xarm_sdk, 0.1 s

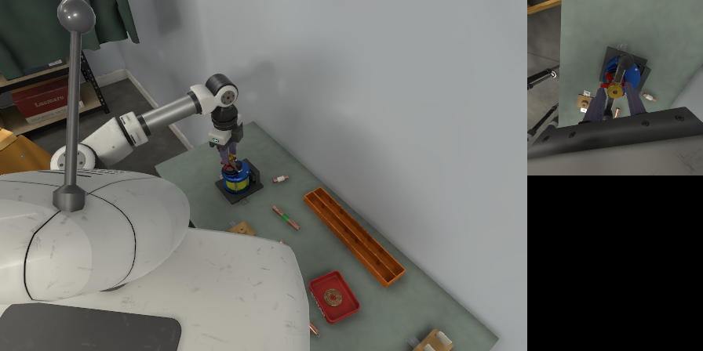R 700 0 157, 1 1 -100, 95 -30 1, 35. Camera 28 -186 826, 67 8 -74, 11 -99 -1
arm.set_servo_cartesian([699.6, 0.1, 156.7, 179.7, -0.6, 72.7])
arm.set_gripper_position(267)

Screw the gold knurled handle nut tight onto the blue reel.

arm.set_servo_cartesian([699.9, -0.1, 156.8, 179.7, -0.6, 95.3])
arm.set_gripper_position(0)
